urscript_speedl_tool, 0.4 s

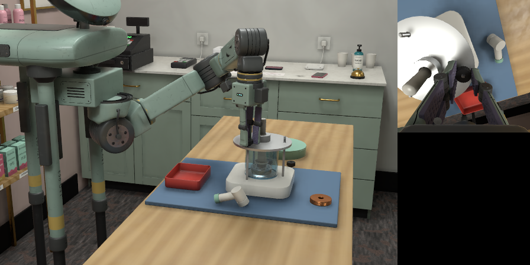R 129 399 1328, 0 100 1, -63 1 -78, 23. Base. Camera 564, 0 28 96, 100 0 0

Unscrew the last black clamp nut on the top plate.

speedl(in_tool([0.000, 0.000, 0.000, 0.00, -0.01, -2.08]), a=5)
rq_move(222)
set_base([0.000, 0.000, 0.000])
